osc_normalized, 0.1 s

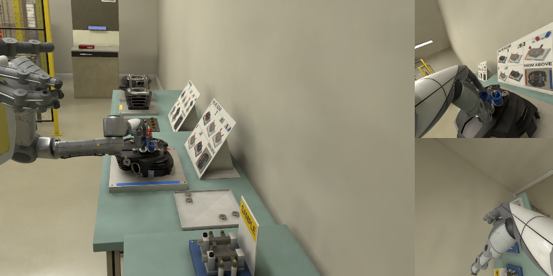R 529 -142 673, 67 74 -5, 66 -63 -40, 104, tips 9 -10 133, 25 112 135, 7 113 135, -11 113 131. L 150 731 190, 4 51 -86, 21 -84 -49, 12, tips 16 -31 122, 18 -71 123, 7 -48 69, -11 -46 61. Base. Camera 989 -608 790, -36 87 -35, 92 40 5

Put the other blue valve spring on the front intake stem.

[0.000, 0.000, 0.000, 0.000, 0.000, 0.000, -1.00, 0.000, 0.000, 0.000, 0.000, 0.000, 0.000, 0.000, 0.000, 0.000, 0.000, 0.000, 0.000, -0.011, 0.018, -0.037, 0.000, 0.000, 0.000, 1.00, 0.000, 0.000, 0.000, 0.000, 0.000, 0.000, 0.000, 0.000, 0.000, 0.000, 0.000, 0.000, 0.000, 0.000, 0.000]
